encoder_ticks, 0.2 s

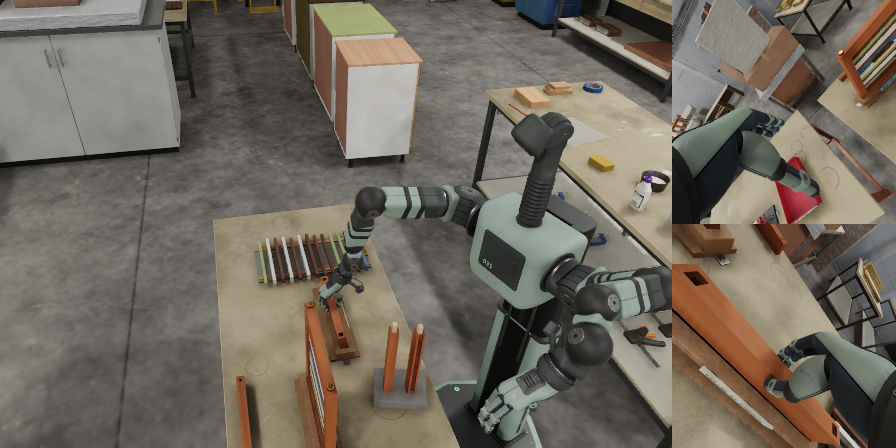R joints 105 18 -25 105 -22 28 -5, 415 -407 80, -14 5 -99, 93 -33 -15, 21, tips 13 21 104, 20 55 105, 5 55 105, -9 37 47. L joints 158 39 29 67 56 -48 -77, 539 381 576, 0 0 -100, -95 33 1, 81, tips 13 10 103, 18 -89 104, 3 -89 105, -11 -90 102. Torso joints 811. Base. Camera 1109 677 1422, -43 -67 -61, -85 53 2
3246,2258,1763,3242,1801,2366,1990,21,13,21,104,20,55,105,5,55,105,-9,37,47,3845,2492,2375,2811,2683,1505,1168,81,13,10,103,18,-89,104,3,-89,105,-11,-90,102,811,0,0,2048

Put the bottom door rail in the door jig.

3231,2265,1771,3265,1792,2448,1971,7,15,36,100,19,48,103,5,48,102,-9,37,47,3845,2492,2375,2810,2683,1505,1168,81,13,10,103,18,-89,104,3,-89,105,-11,-90,102,811,0,0,2048
